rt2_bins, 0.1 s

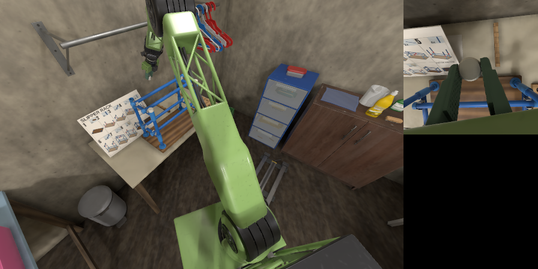R 1072 192 357, 34 29 -90, 67 -74 1, 28. Base. Camera 14 169 890, 62 -22 -75, -33 -95 0

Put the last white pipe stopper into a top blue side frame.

0 112 138 131 130 128 130 255 128 128 128
